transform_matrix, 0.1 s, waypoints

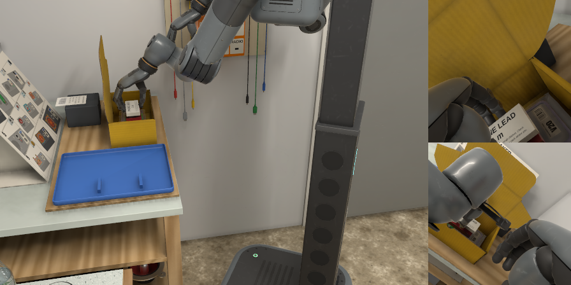R 446 -174 1041, 0 1 -100, 85 52 0, 36, tips 16 21 124, 26 73 125, 6 73 124, -15 73 121. L 559 9 893, 0 0 -100, -85 -53 0, 39, tips 16 -19 124, 26 -75 125, 6 -75 124, -15 -75 121. Base. Camera -192 1213 1490, 31 -82 -47, -94 -35 -1
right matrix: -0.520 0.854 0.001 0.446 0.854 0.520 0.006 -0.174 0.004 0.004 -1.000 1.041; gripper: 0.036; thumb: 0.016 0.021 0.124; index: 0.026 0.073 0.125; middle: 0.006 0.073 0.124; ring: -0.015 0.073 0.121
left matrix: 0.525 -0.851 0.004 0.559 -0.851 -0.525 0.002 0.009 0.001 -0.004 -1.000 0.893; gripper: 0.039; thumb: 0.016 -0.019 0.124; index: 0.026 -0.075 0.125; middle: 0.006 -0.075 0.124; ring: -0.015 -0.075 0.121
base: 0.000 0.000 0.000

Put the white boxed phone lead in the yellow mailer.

right matrix: -0.517 0.856 0.001 0.445 0.856 0.517 0.005 -0.174 0.004 0.003 -1.000 1.041; thumb: 0.017 0.021 0.124; index: 0.025 0.073 0.125; middle: 0.006 0.073 0.125; ring: -0.015 0.074 0.121
left matrix: 0.525 -0.851 0.005 0.559 -0.851 -0.525 0.000 0.010 0.002 -0.004 -1.000 0.881; gripper: 0.025; thumb: 0.017 -0.032 0.121; index: 0.025 -0.067 0.123; middle: 0.006 -0.072 0.124; ring: -0.015 -0.073 0.121
